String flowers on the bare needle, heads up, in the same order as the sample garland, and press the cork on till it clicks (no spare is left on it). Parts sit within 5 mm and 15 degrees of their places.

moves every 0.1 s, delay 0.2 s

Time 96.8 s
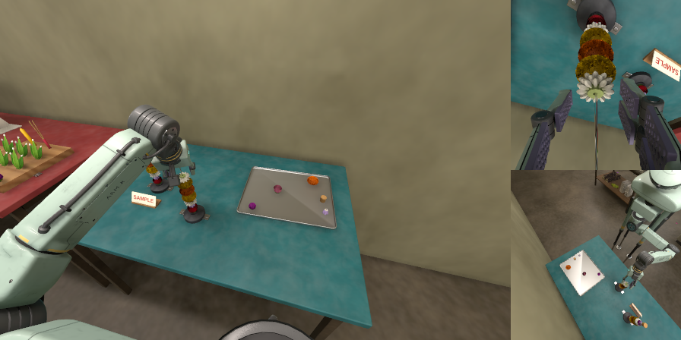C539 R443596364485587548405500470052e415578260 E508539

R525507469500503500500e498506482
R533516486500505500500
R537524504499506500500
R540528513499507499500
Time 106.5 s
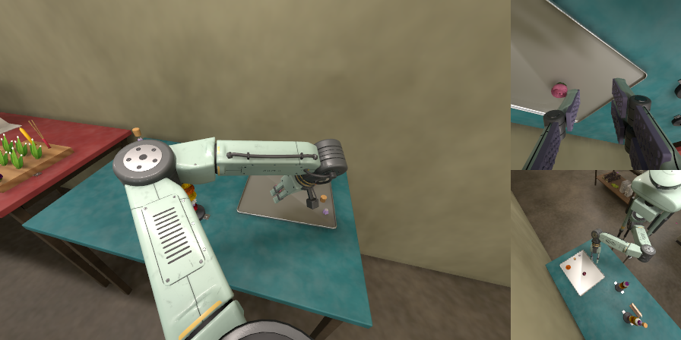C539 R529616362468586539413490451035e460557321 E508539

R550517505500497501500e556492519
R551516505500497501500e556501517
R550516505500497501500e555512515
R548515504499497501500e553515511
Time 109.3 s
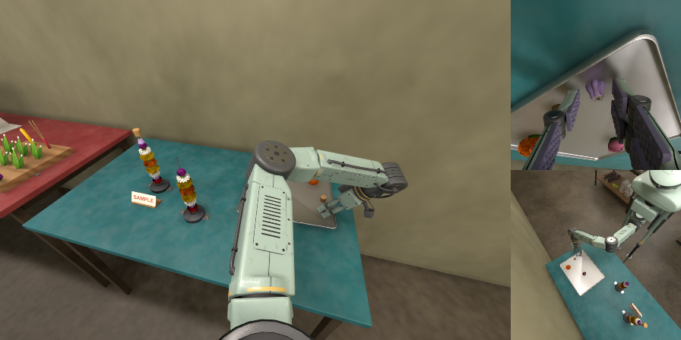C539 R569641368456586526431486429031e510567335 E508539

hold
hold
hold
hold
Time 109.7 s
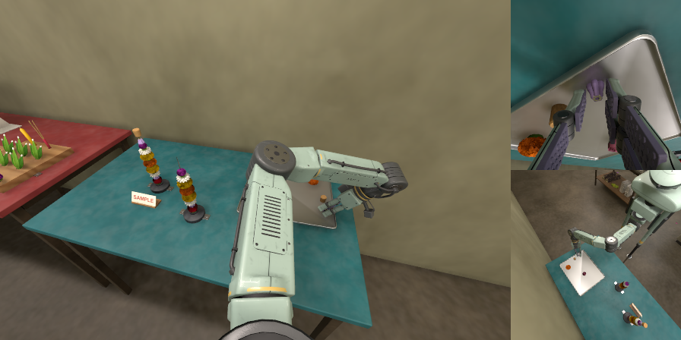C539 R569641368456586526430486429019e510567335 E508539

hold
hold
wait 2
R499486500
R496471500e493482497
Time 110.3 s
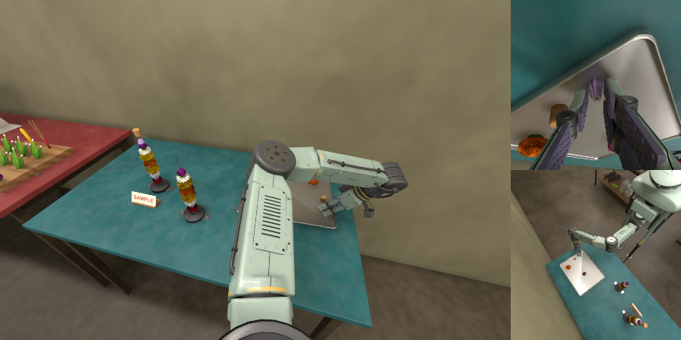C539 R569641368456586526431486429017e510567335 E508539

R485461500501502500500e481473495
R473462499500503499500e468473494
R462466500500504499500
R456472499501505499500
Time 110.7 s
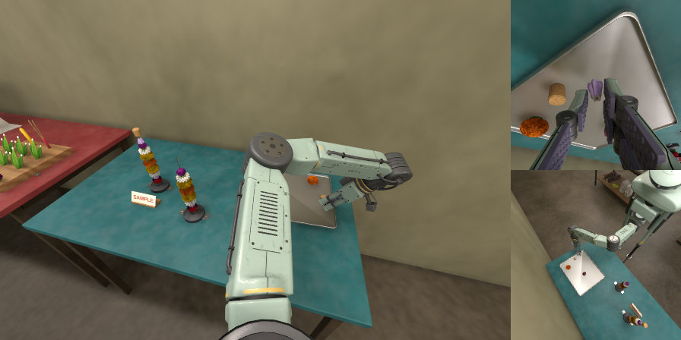C539 R564628368457586528429487431017e502557333 E508539

R454476499501505499500e450480485
R454476499500505499500e451480481
R453476499500505499500e452482478
R453476500500505499500
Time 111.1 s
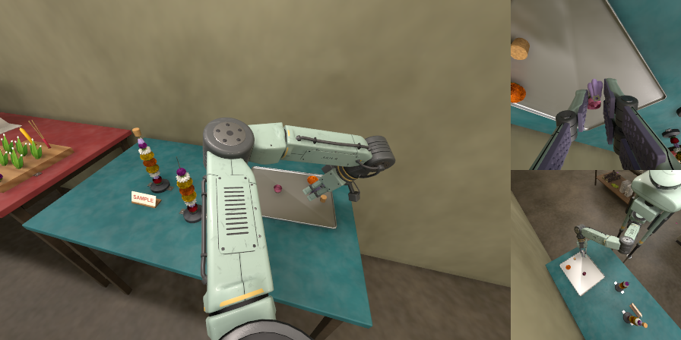C539 R545616368461586532424489436017e480547327 E508539

R454476500500504499500
R454476499501505499500e453499473
R454477499501505499500e454507473
R454477500501505500500e458505470
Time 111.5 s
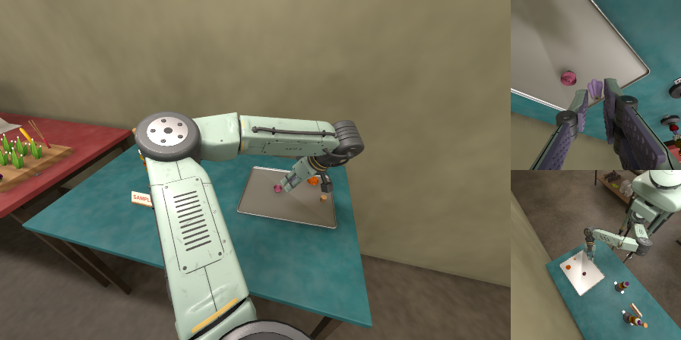C539 R525606367466587536419492442017e458544315 E508539

R453476499500505500500e461501465
R454476499500505499500e465500463
R453475499501505499500e467502461
R454476499501505499500e471503462
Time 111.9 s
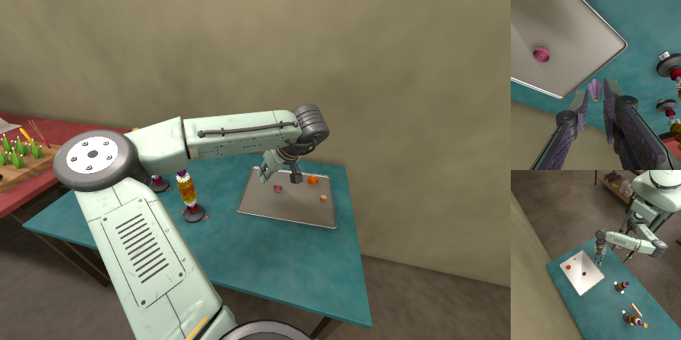C539 R505595366470587539414493449017e440545299 E508539

R455477500500504499500e474505464
R453476500501504499500e477507465
R454476499501505499500e480508466
R454476499501505499500e483508468
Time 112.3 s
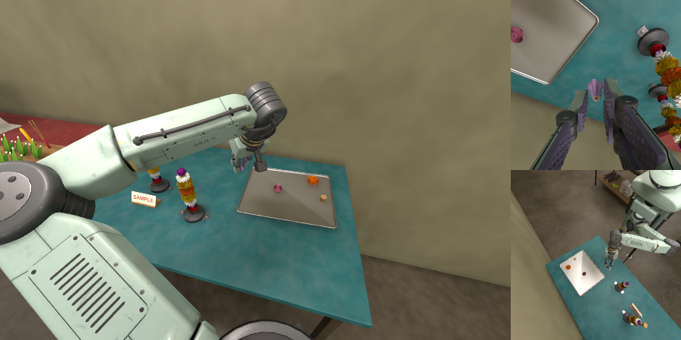C539 R484584366475587542410496456017e428548283 E508539

R453477500501505499500e486508471
R453479500500505500500e489507475
R451483499500505500500e490504472
R452488499501505499500e491506473
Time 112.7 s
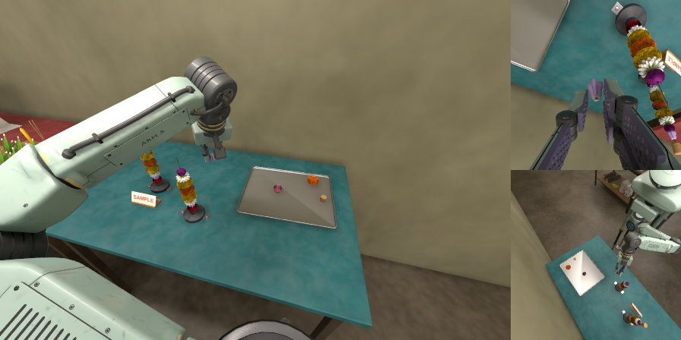C539 R464574365480587545407498463017e422551270 E508539

R461494499501504499500e493508480
R470500500501503499500e494511486
R486501501
R495501500
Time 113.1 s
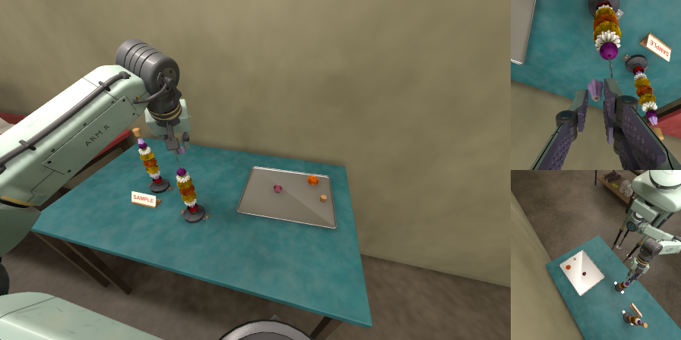C539 R445570365485587547405500470017e419555261 E508539

R500500500500500501500
hold
R501501500
R501507500
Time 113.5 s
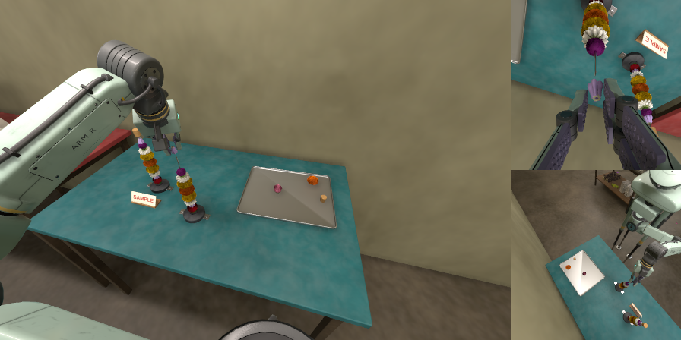C539 R443570365485587548404500470017e419555260 E508539

R501512500
R500514500
R500514500
R500517500
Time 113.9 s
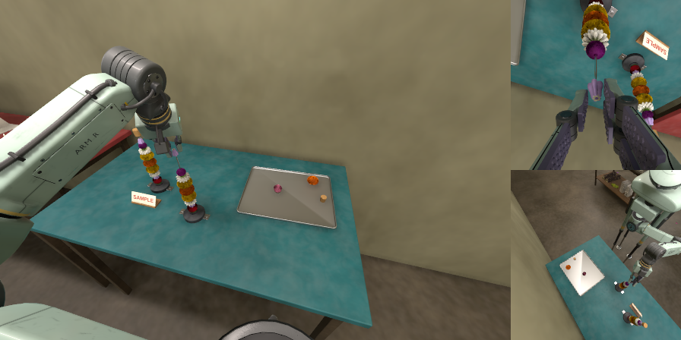C539 R443574365485587548404500470017e418558260 E508539

R500520499e497508494
R500520499
R500519499
R500512500
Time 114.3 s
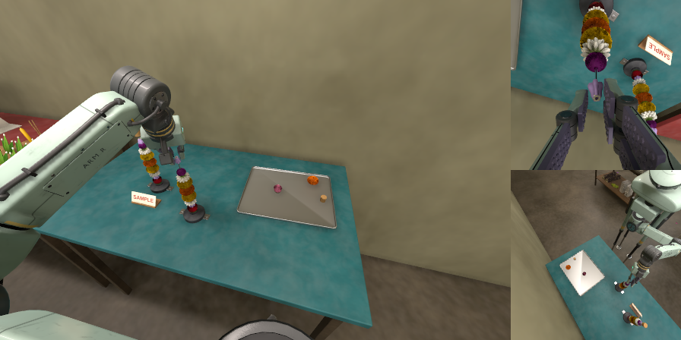C539 R443581364485587548405500470017e417561258 E508539

R500505500500500500515
R500500500
hold
hold
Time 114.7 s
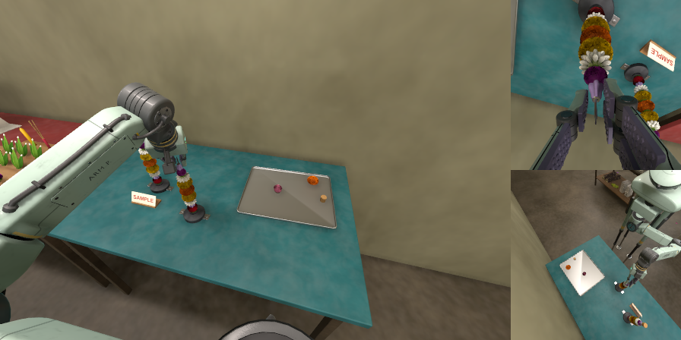C539 R443586365485586548404500470016e416564258 E508539

hold
hold
hold
hold
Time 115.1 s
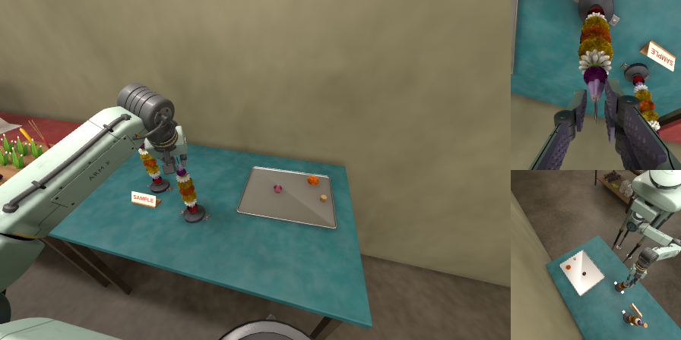C539 R443586365485587548404500470027e416564258 E508539

hold
hold
R504499485
R510499471500500500503
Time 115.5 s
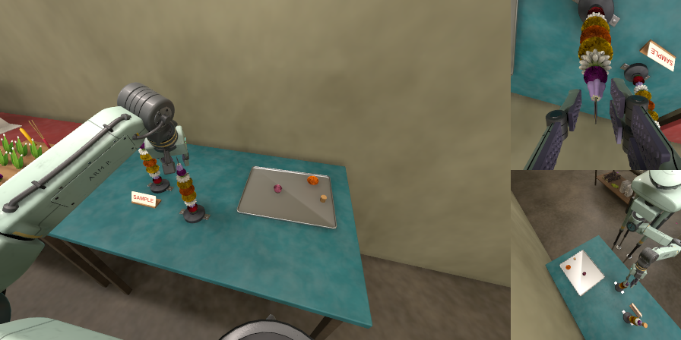C539 R443586365485587548404500470032e417564258 E508539

R521502468500502500500e498500479
R532506475500505500500e499500487
R541512492499509500500e500503507
R546517508499512499500e502505525
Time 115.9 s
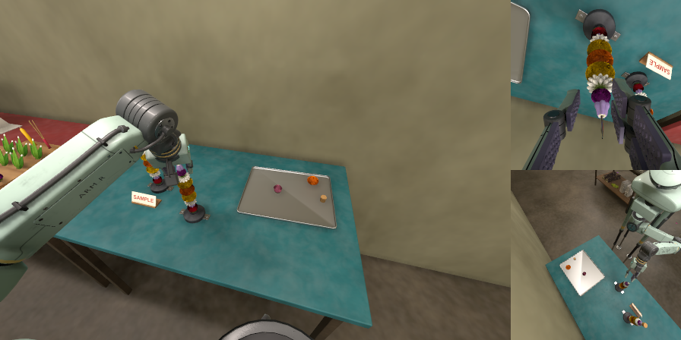C539 R452586353486586549404500474035e416564251 E508539

R549519515499512499500e503504532
R550519514500510500500e505502534
R551518512500509500500e508501537
R550518511500509500500e509501536
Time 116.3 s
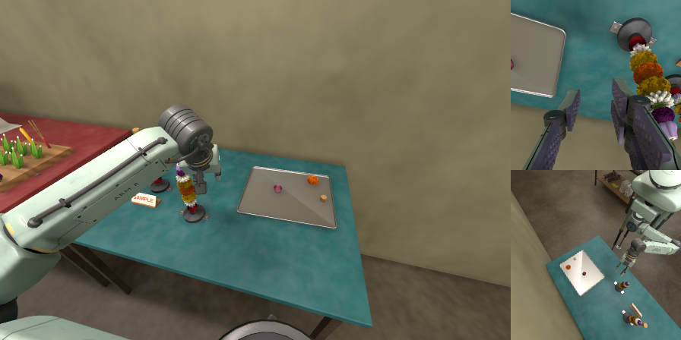C539 R473594358495587550401500490035e417565263 E508539

R550519512500510499500e512501537
R550519512500511499500e513504537
R551518511500511499500e516504538
R550518511501511500500
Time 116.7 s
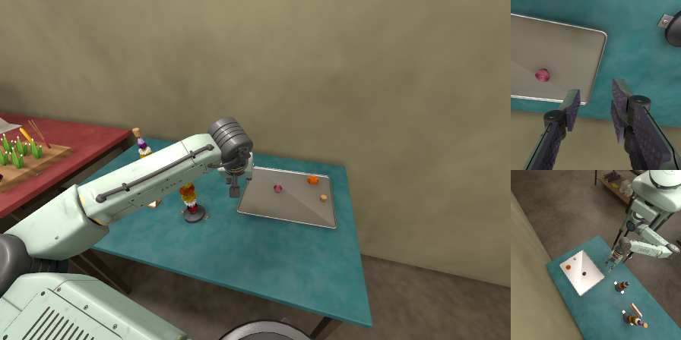C539 R495602363502587549400500504035e422566280 E508539

R550518511501511500500
R551519512500511499500e523507538
R550518512500510499500e526506537
R550518512500510500500e526506535
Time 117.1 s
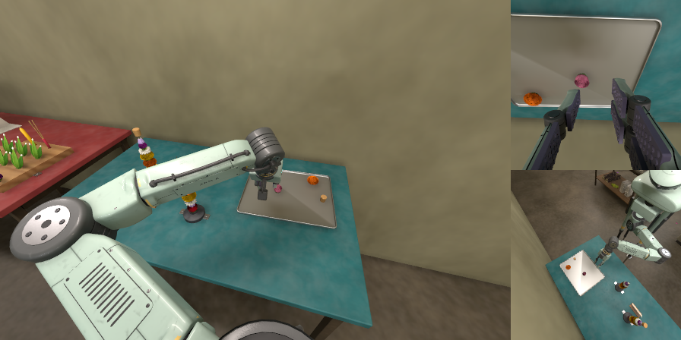C539 R517610368510587549402500520035e431568297 E508539

R550518511500511500500e529509534
R549518512501511500500e530509531
R549518512501511499500e532510529
R551518512500511499500e534509528
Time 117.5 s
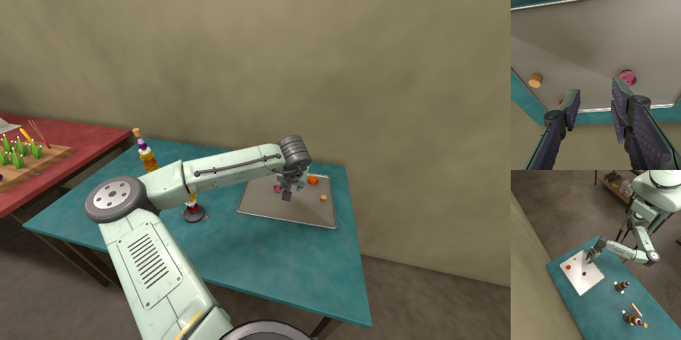C539 R538618374517587546407500536035e444571312 E508539

R550518512500510500500
R548518511501510500500
R540514509501509499500
R528510507500506499500
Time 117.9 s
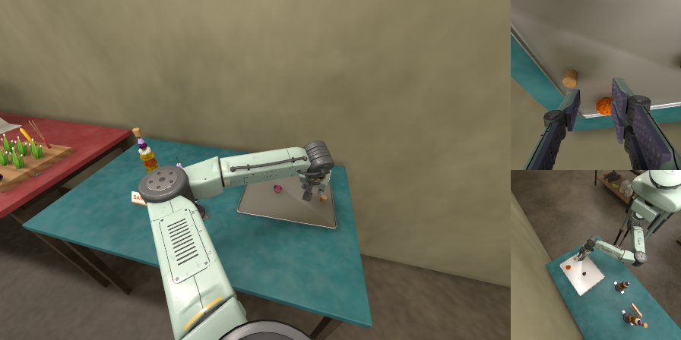C539 R560627379524587543413500550035e459576324 E508539

R514505504
hold
R500499501
hold
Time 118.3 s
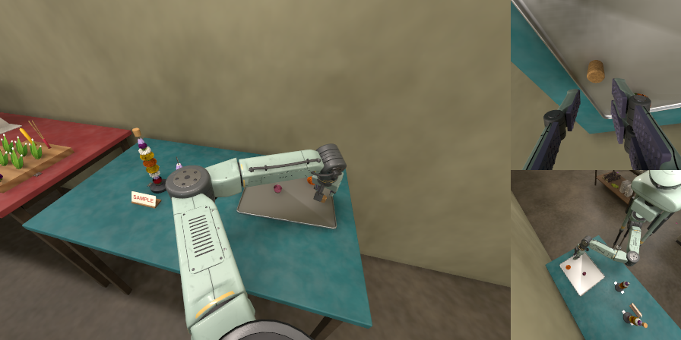C539 R568629381527587541416500554035e465578327 E508539

R500502501500501500500e499497500
R502510503500505500500
R503519505500509500500
R503523504500507500500
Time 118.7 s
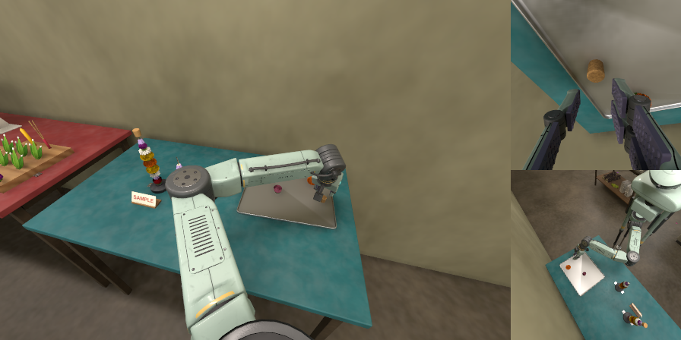C539 R568631382528587541418500557035e465579327 E508539

R501519502
R501514500
R500509500
R500505500
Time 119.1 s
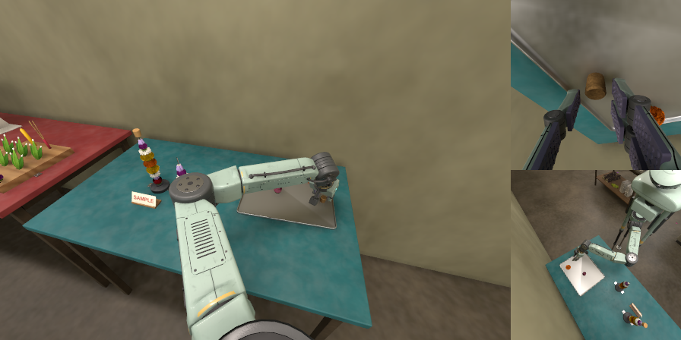C539 R569640383531587539421500562035e465584327 E508539

hold
hold
R500500500500500500465
hold
hold
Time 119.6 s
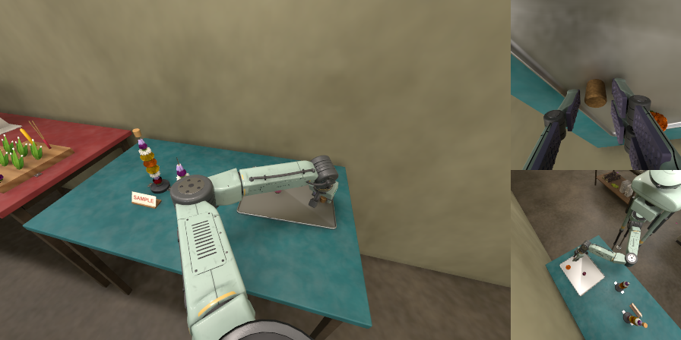C539 R569641383531587539421500562035e465585327 E508539

hold
hold
hold
hold
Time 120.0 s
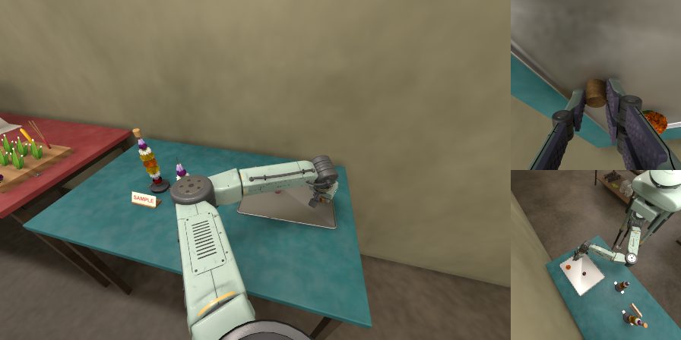C539 R569641383531587539421500562022e465585327 E508539

hold
hold
hold
R499486500e498488500
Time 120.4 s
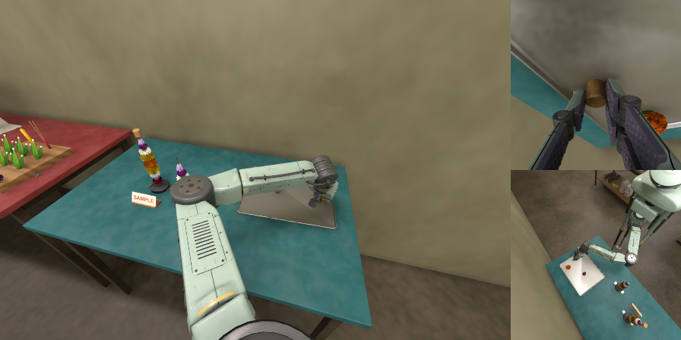C539 R569641383531587539421500562021e465585327 E508539

R496471499
R485462497500497500500
R473461497500494500500
R463467496500492500500e473480484
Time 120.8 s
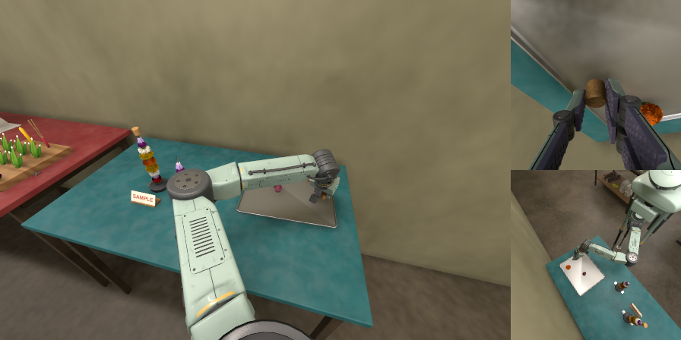C539 R567631382531587539421500561021e463577326 E508539

R457473495500490500500
R453476494500489500500
R453478493499489500500e470488476
R454477494499490500500e472487475
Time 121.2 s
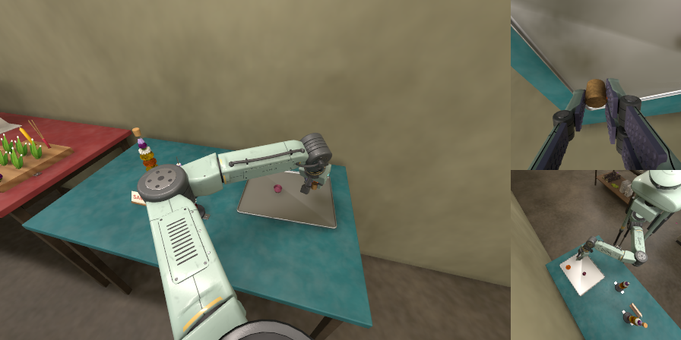C539 R551618380525586544414500550021e450572317 E508539

R453476494500490501500e474487474
R453476494500489501500e475489473
R453477494499489500500e477489472
R453477495499489500500e478489471
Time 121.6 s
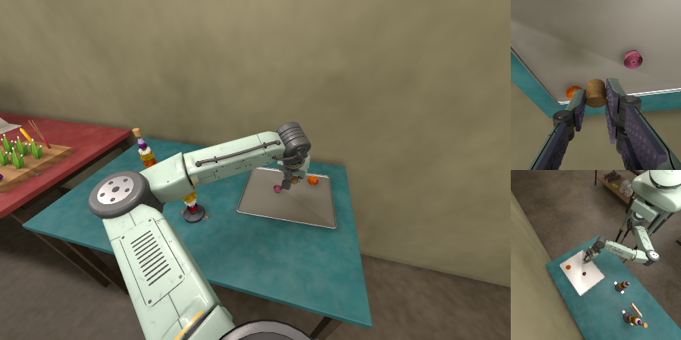C539 R530608377518586547407500536021e438567306 E508539

R452476495500490500500e480489470
R453476494500490501500e482491471
R453476494500489501500e484491471
R454477495500489500500e486492472
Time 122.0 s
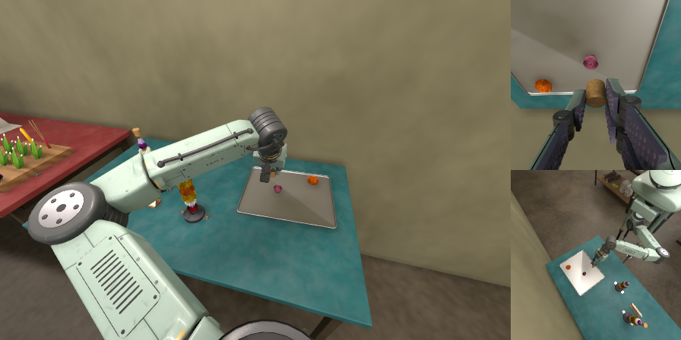C539 R510598374511587549402500521021e429563292 E508539

R453476495500489500500e488490472
R453476494500490500500e489491472
R454476494500490500500
R454476494499489501500
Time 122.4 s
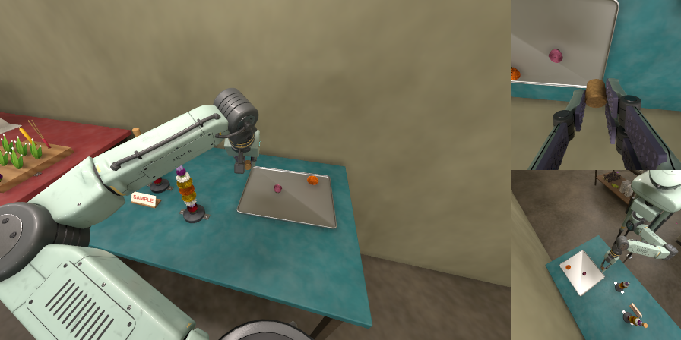C539 R490587371503586550400500505021e423559280 E508539

R453477495499489501500
R453477494500490500500e495492477
R452478494500490500500e496491477
R452482494500490501500e496494480
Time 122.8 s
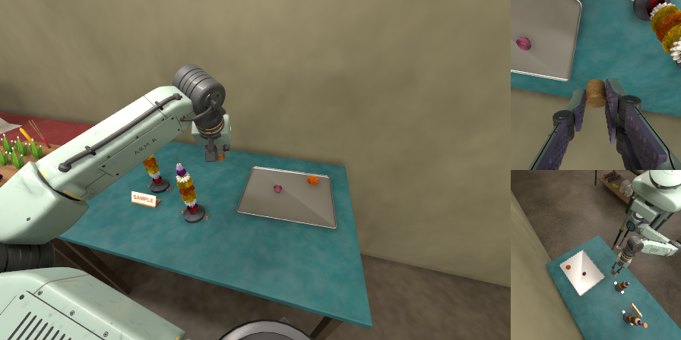C539 R469577368495587549401500490021e421556270 E508539

R453488494500490501500e496498482
R460495495500491500500e497499485
R471500497500493500500
R485502499500496501500
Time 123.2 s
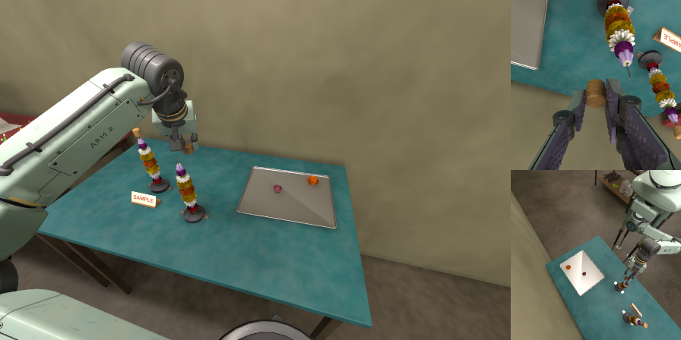C539 R449570365488587548403500475021e419555262 E508539

R495501499
R500500500
hold
hold
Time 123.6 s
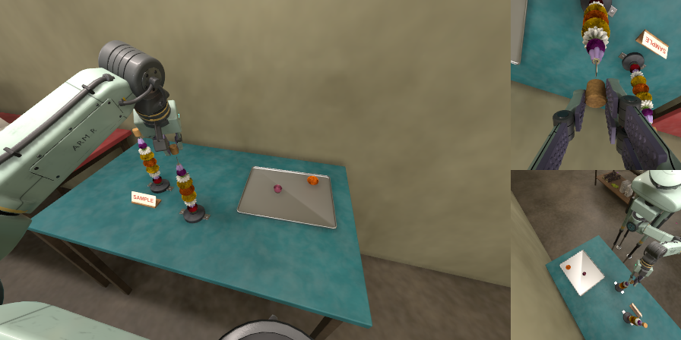C539 R443570364485587547404500471021e419555260 E508539

hold
R500507499
R500514499
R500516499
R500516500
